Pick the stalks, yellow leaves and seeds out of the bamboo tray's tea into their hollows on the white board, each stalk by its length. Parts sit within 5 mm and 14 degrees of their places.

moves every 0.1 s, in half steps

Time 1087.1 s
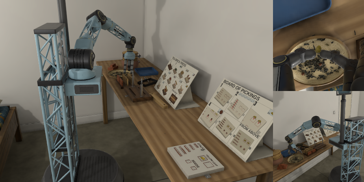C524 R485688794499599489492489401008t500482657i530611668m500513660r470611668e424567719

hold
hold
hold
hold
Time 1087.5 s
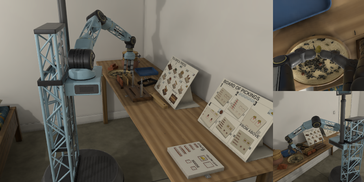C524 R485688794499599489492489401008t500482657i530611668m500513660r470611668e424567719

hold
hold
hold
hold
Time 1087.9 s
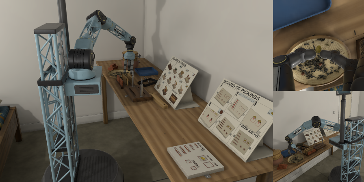C524 R485688794499599489492489401008t500482657i530611668m500513660r470611668e424567719

hold
hold
hold
hold
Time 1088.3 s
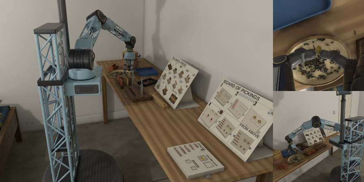C524 R485688794499599489492489401008t500482657i530611668m500513660r470611668e424567719

hold
hold
hold
hold
